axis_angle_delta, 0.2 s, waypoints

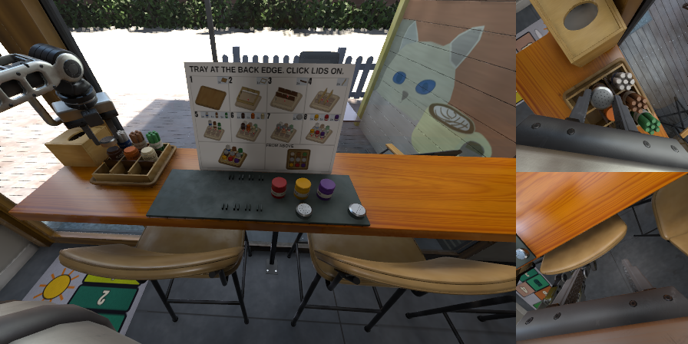R 421 -416 184, 0 0 -100, 0 -100 0, 70. L 440 594 110, 13 23 -97, 86 -50 0, 39. Base. Head 17 43. Camera 119 24 411, 70 22 -68, 29 -96 0

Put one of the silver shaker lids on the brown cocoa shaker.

right position: 0.0 0.0 0.0
left position: 0.0 -0.1 -1.6; rotation: -0.24 0.97 0.06 0.1; gripper: 0.0
base: 0.0 0.0 0.0
head: -0.1 0.0
